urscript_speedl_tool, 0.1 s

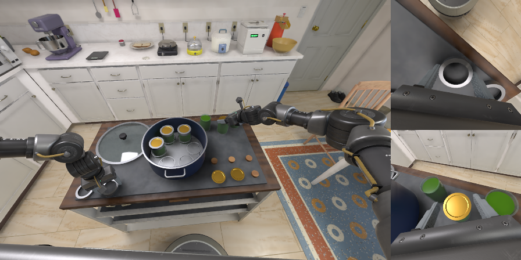R 173 562 613, -46 65 61, 80 0 60, 80. L -393 655 251, 0 100 0, -86 0 -51, 73. Camera 684, 0 73 68, 100 0 0

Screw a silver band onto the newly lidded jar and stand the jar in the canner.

speedl(in_tool([0.000, 0.000, 0.000, 0.00, 0.00, 0.00]), a=5) # right
rq_move(68) # right
speedl(in_tool([0.000, 0.000, 0.000, 0.00, 0.00, 0.00]), a=5) # left
rq_move(110) # left
